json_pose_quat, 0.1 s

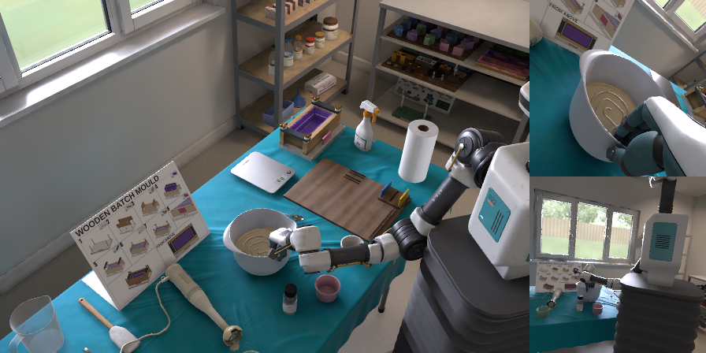R 501 -327 121, 3 -6 -100, 31 -95 6, 0, tips 15 40 124, 20 52 125, 3 52 125, -12 56 120, -27 59 109. Base. Camera 808 706 1434, -18 -72 -67, -97 25 0
{"arm": {"position": [0.501, -0.327, 0.121], "rotation": [0.031, 0.987, 0.156, 0.009], "gripper": 0.000, "thumb": [0.015, 0.040, 0.124], "index": [0.020, 0.052, 0.125], "middle": [0.003, 0.052, 0.125], "ring": [-0.012, 0.056, 0.120], "little": [-0.027, 0.059, 0.109]}, "base": [0.000, 0.000, 0.000]}

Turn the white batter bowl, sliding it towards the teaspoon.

{"arm": {"position": [0.478, -0.340, 0.121], "rotation": [0.035, 0.974, 0.224, 0.009], "thumb": [0.020, 0.074, 0.105], "index": [0.019, 0.032, 0.116], "middle": [0.004, 0.043, 0.120], "ring": [-0.012, 0.054, 0.119], "little": [-0.027, 0.058, 0.109]}, "base": [0.000, 0.000, -0.001]}
